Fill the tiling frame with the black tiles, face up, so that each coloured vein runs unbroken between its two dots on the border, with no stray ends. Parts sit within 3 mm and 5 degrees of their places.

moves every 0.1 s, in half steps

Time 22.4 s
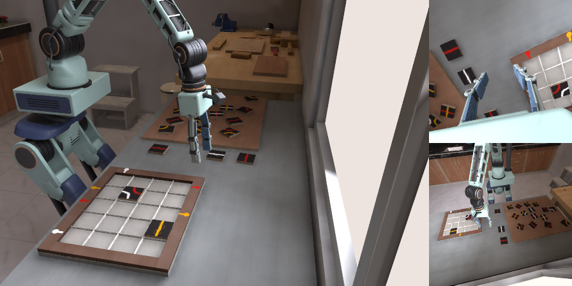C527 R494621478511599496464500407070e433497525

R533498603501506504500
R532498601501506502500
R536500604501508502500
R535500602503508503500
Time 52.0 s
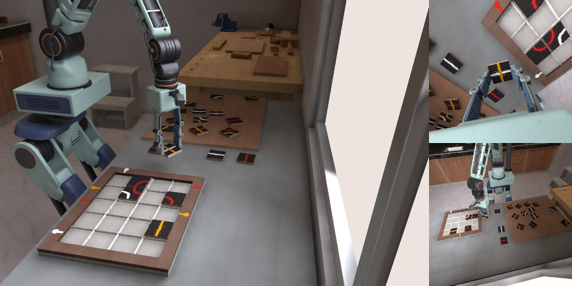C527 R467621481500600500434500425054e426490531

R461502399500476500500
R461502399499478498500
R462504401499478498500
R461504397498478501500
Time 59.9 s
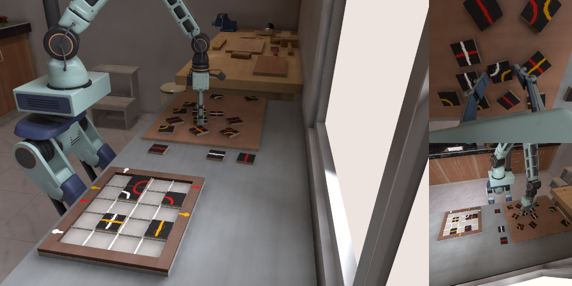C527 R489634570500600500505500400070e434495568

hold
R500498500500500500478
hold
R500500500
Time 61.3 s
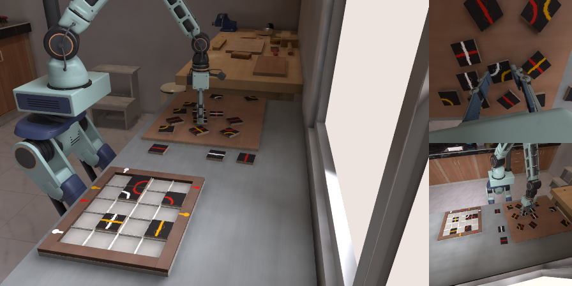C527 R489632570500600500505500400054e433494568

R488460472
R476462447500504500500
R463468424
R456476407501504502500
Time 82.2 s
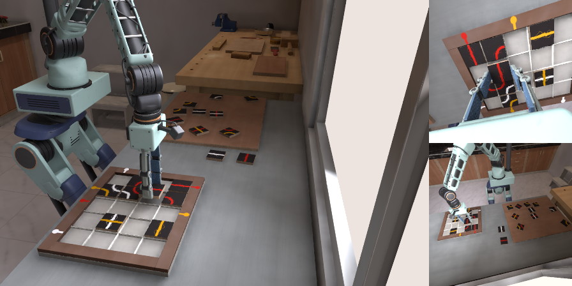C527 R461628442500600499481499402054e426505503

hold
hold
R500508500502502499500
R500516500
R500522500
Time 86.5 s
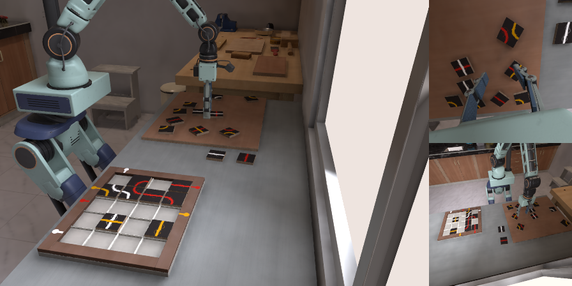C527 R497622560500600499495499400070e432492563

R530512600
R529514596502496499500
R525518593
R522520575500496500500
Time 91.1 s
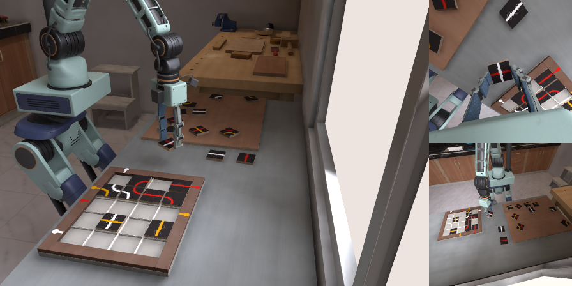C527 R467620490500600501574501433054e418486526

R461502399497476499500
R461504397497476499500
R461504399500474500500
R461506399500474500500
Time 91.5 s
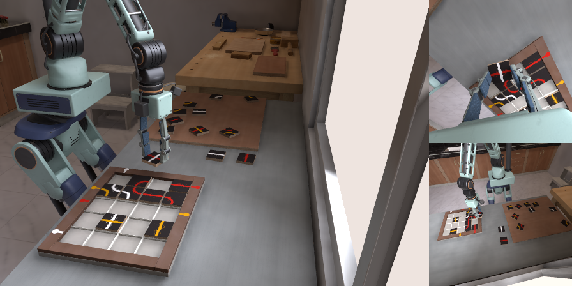C527 R458621468500600501586501449054e414489514

R462506397500476500500
R461508399498476501500
R461510397497474499500
R462512403497474499500
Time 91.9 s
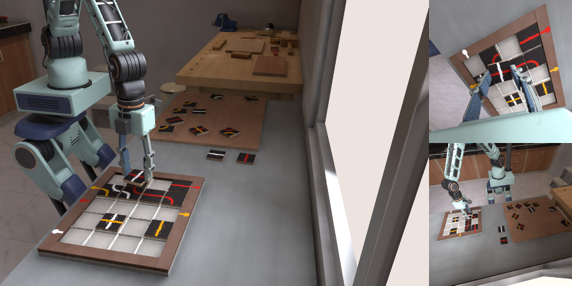C527 R450623446500600500594500466054e410495501

R467514410500476500500
R472516425500478500500
R478518442497482499500
R486516465497490499500
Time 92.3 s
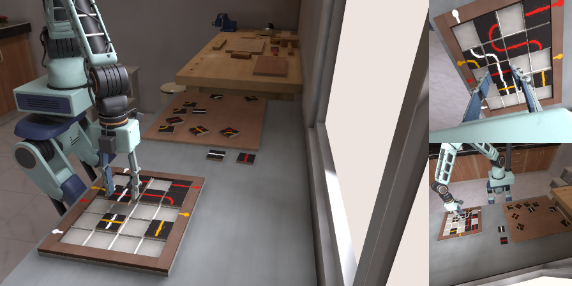C527 R444627431500600500598500480054e406502490

R494514483498496501500
R498508494
hold
R500500500
hold
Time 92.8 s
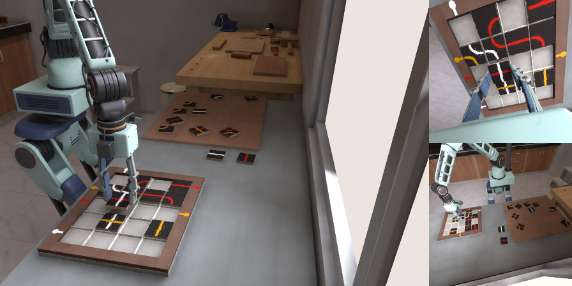C527 R443628430499600499598500481054e406504489

hold
hold
R502506499501498497500
R502516499
R502520499501500497500
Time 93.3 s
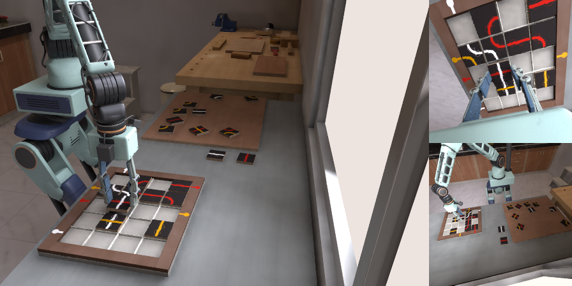C527 R444631430501600500598499482054e406505488

R503520501
R501514502
R500508500
R500502500
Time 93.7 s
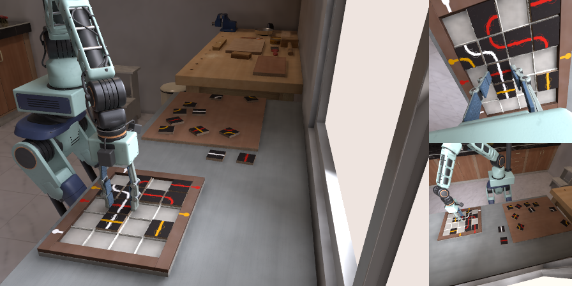C527 R444633430501600500598499481054e406507487

hold
hold
R500500500500500500510
hold
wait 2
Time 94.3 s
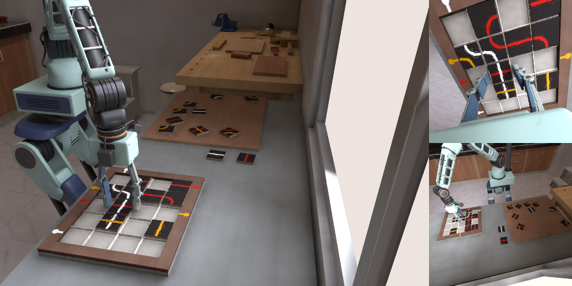C527 R444633430501600500598499481064e406507487

hold
hold
R500484500500500500506
R500468506
R503460528500498500500
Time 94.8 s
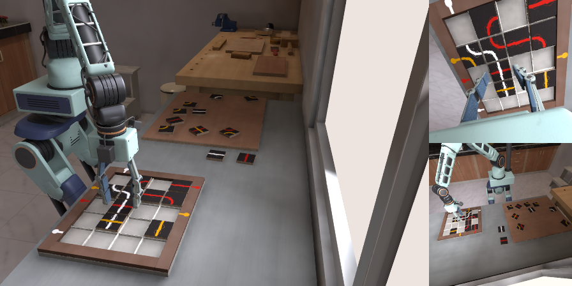C527 R444630430501600500598499481070e406505488

R506462555500496500500
R509468582500496500500
R510474598501496502500
R511482606501496502500e507454563
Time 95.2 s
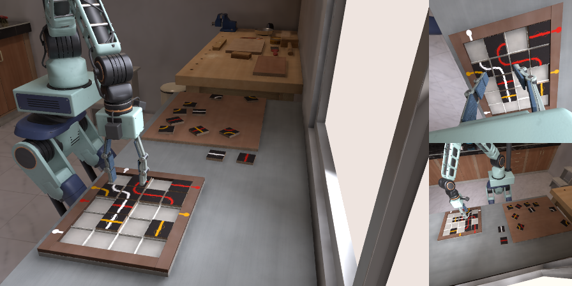C527 R446623446501600500599499484070e405494498

R514488607501496502500
R512492608502496499500
R512494608502496499500
R512496608501496502500
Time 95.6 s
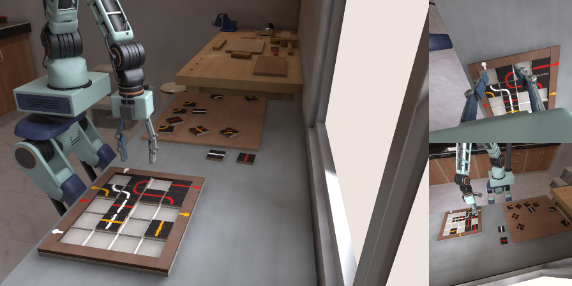C527 R449621470501600500599499487070e405486511

R514496607501496502500
R512498608503496501500
R511500606503496501500
R514502607500494500500
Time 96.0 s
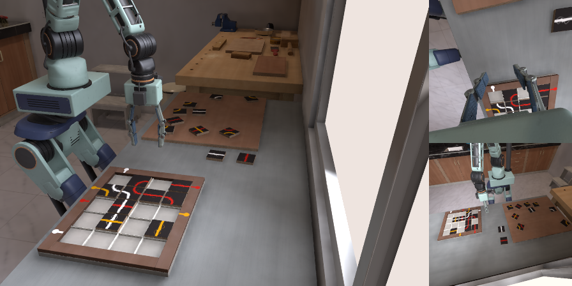C527 R452620493500600500600500490070e405481523

R514504607500494500500
R512506608
R513506606503496501500
R512510608
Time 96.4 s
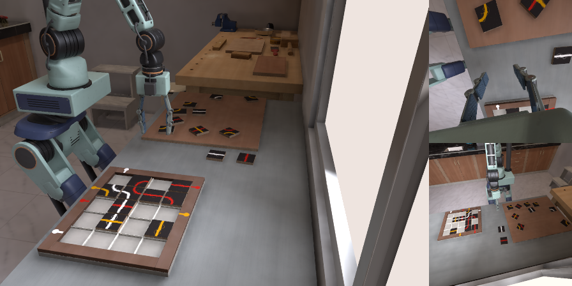C527 R455621517500600500600500494070e407479532

R513512606500496500500
R511516600500494500500
R510520592
R509522575502496499500
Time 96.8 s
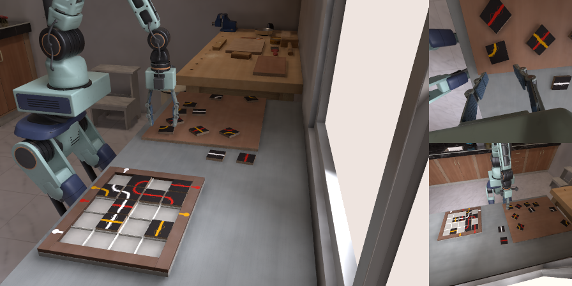C527 R457625539500600499600500497070e412479541

R507524557
R503522535
R503518516
R501510504
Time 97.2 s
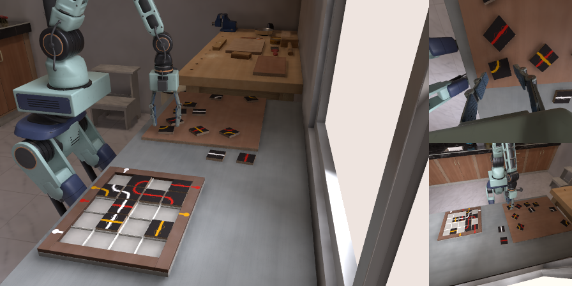C527 R458629547500600500600500498070e417481544

hold
R500500500
hold
hold
hold
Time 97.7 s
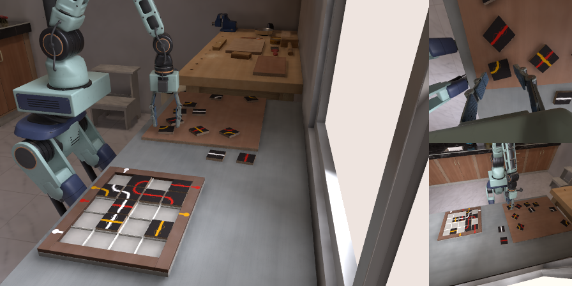C527 R459630548500600500600500498070e417482544

R499510503500498500500
R499518503
R501518502
R500512500
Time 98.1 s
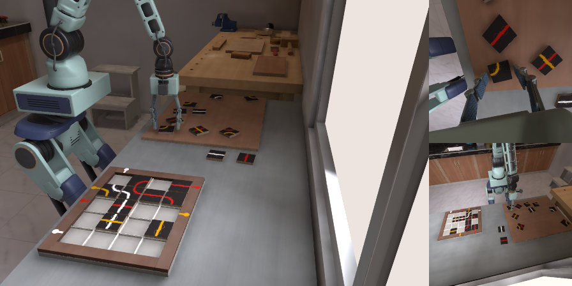C527 R458633548500600500600500499070e420483544

hold
hold
hold
R501500502500500500478
hold
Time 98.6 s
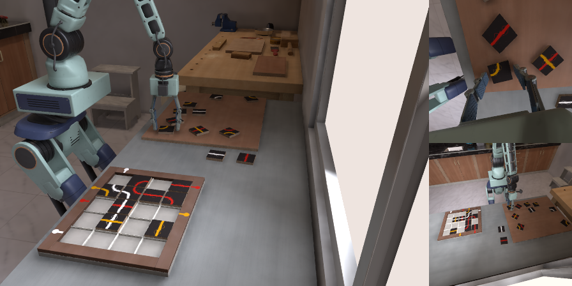C527 R458633548500600500600500499068e421483544

R500500500
hold
hold
hold
R500500500500500500493
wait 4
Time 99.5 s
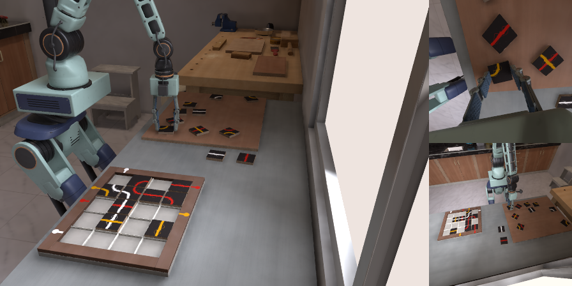C527 R458633548500600500600500499054e421483544

R500484500
R499468496500504500500e472482505
R494462477500514500500e462478500
R488462453500522500500
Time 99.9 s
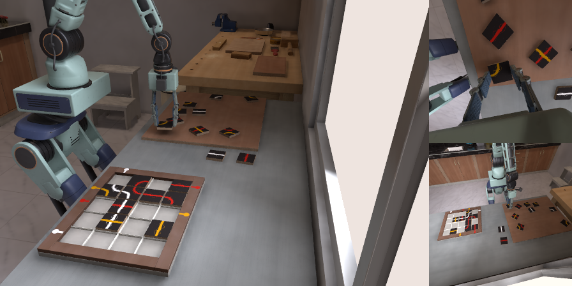C527 R458627545501600500600499492054e415480544

R483468426501530502500
R479476408501534502500
R477484402500536500500
R477488402500536500500
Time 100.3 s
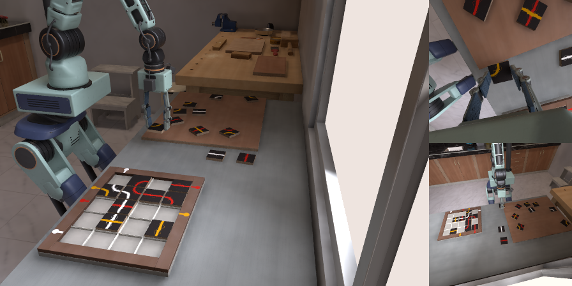C527 R453622525500600501594500467054e408478538

R477490402498536501500
R479492402498536501500
R477494402498538501500
R475496403498538501500
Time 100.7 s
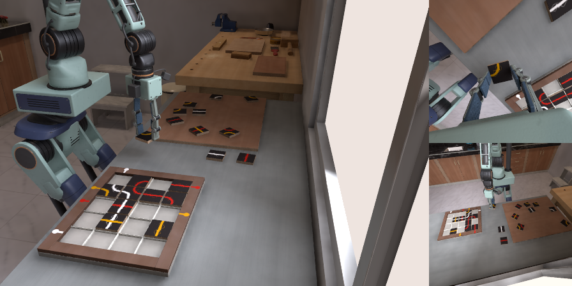C527 R448620503500600501582500442054e405478531

R477496402498536501500
R479496402498536501500
R478498400498536501500
R476500400500536500500
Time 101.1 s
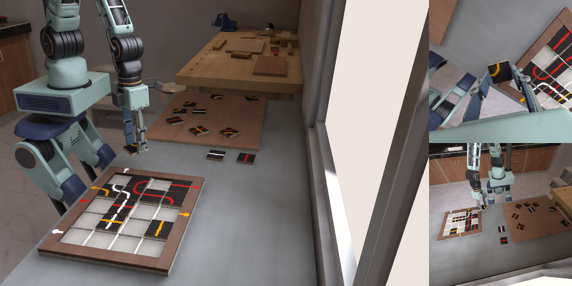C527 R442620482500600500563501422054e405480523

R476500400499536498500
R476500400497538499500
R479502402498536501500
R479504402498536501500
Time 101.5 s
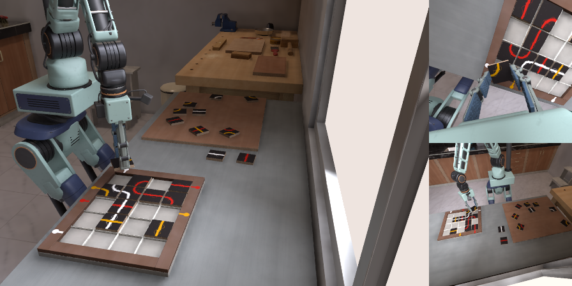C527 R437620460500600501539500408054e406485513

R476506400498536501500
R477506402498536501500
R478508400500538500500
R477510402500538500500e513544451
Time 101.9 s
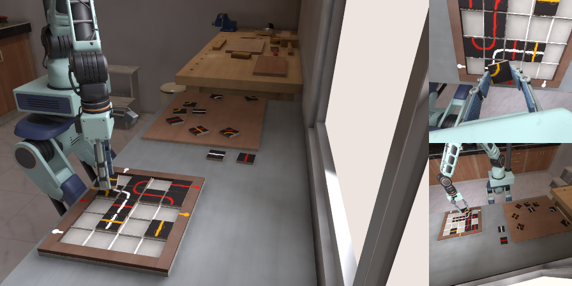C527 R432622438500600501512501401054e408493502

R478514406497536499500
R481516414497534499500
R484518427498530501500
R488520447498524501500
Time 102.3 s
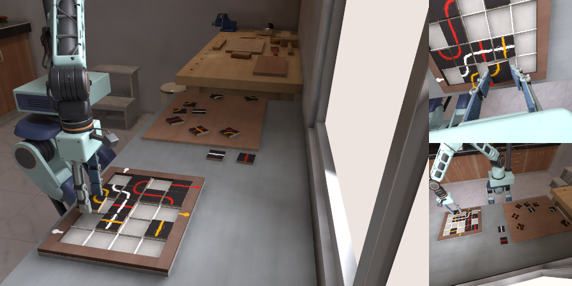C527 R428626421500600501488501401054e410504491

R493518467498516501500
R496514482497508499500
hold
R501502502
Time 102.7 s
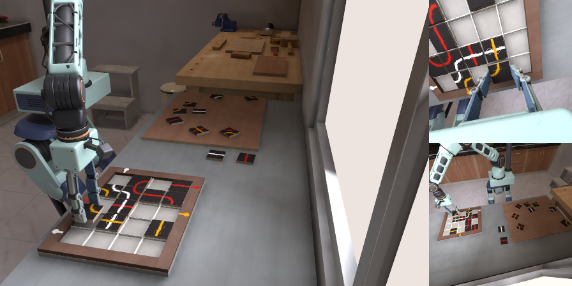C527 R427628418500600500482500402054e410507488

R501500502500500500500
hold
hold
R498508501
R498516501
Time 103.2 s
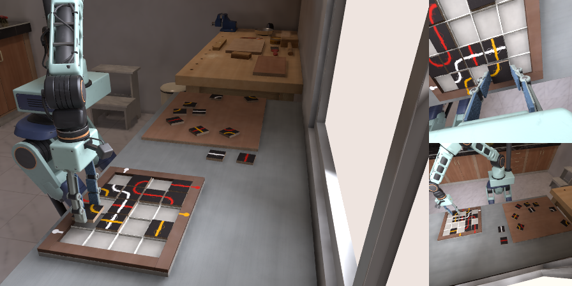C527 R427629418500600500482500402054e410508488

R498522501500502500500
R500520500
R500514500
R500506500
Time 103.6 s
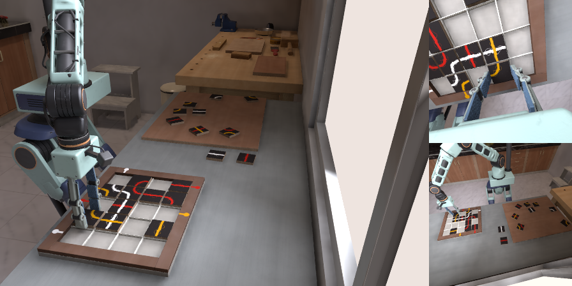C527 R426633418500600500481500402054e411510487

R500504500
hold
hold
R502500499500500500510
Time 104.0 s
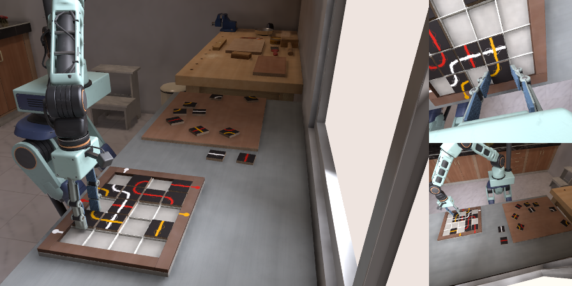C527 R426633418500600500481500402054e411510487

hold
R500500500
hold
hold
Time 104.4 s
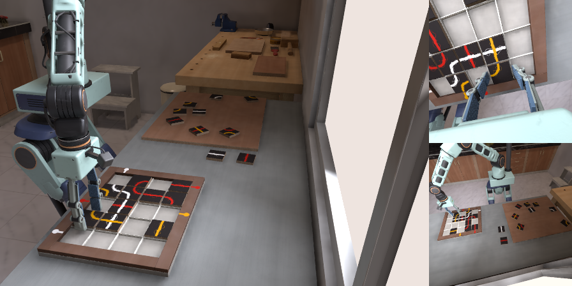C527 R426633418500600500481500402064e411510487

hold
R500484500500498500506
R502466506
R510462530500492500500
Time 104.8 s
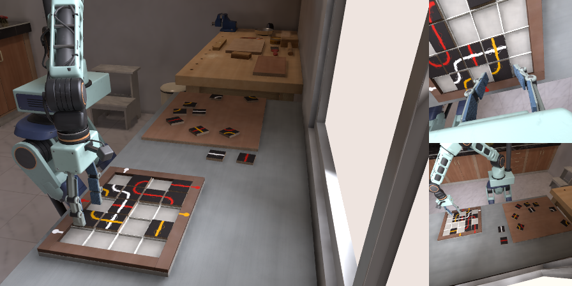C527 R427629419500600500482500402070e410508488

R521470561500488500500
R529476585500484500500
R534480600501480502500
R536486606501480502500
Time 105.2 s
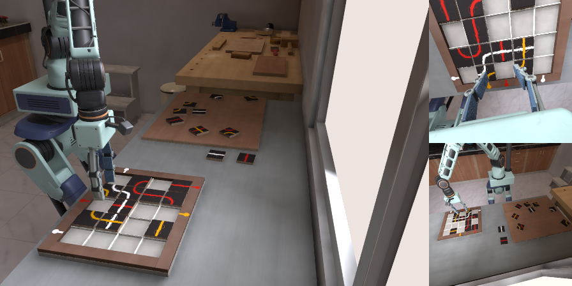C527 R434624438500600499496499400070e411497499

R537490608503480501500
R534492607502480499500
R534492607502478499500
R536492606503480501500
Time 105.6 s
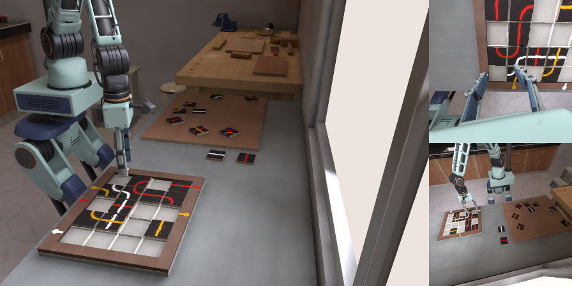C527 R442622461501600499511499401070e411488512

R539494607503480501500e507474559
R536496606500480500500
R536496604500480500500
R536496606503480501500
